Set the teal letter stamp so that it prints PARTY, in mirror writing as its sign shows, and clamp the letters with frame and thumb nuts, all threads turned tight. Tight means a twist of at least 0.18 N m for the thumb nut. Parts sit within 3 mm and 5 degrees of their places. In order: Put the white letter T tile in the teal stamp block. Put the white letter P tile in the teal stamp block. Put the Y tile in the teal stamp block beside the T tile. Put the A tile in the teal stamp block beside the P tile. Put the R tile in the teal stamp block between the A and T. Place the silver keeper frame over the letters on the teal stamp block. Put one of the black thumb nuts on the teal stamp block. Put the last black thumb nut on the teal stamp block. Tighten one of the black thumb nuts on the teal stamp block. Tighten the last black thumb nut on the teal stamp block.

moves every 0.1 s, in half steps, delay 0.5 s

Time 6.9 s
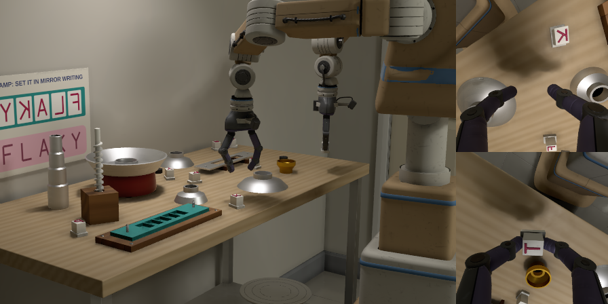C513 R574605760500600500497500400021t500482646i500519646e600505795 L510607690500600500412500453041t500529646i500472646e523513644

R501498499499500501500
hold
R503496500500500500500
hold
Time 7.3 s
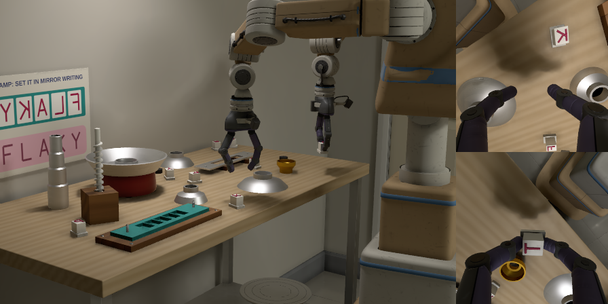C513 R572607756500600500519500402021t500482646i500519646e597506792 L510607690500600500412500453041t500529646i500472646e523513644

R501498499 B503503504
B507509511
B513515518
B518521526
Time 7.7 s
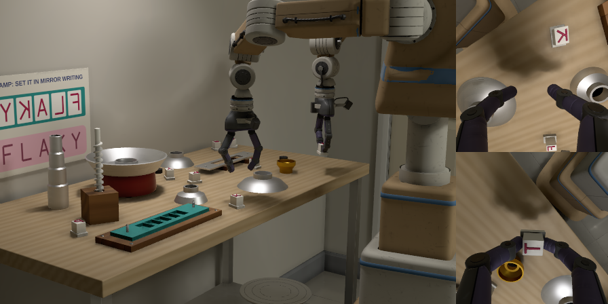C513 R572607756500600500519500402021t500482646i500519646e598506792 L510606690500600500412500453041t500529646i500472646e523513644

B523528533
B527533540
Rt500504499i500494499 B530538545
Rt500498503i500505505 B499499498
